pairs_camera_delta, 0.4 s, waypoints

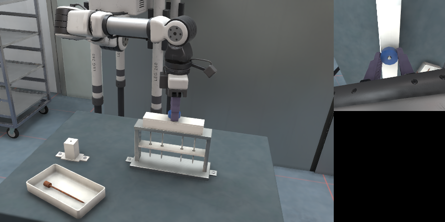R 21 6 838, -6 89 45, 2 45 -89, 32. Base. Camera 562, 5 -89 -45

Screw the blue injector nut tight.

position x=+0 y=-1 z=+0 rotation rx=-3.5 ry=+49.8 rz=+24.4 grip=-6 | base forward=+0 left=+0 turn_left=+0.0
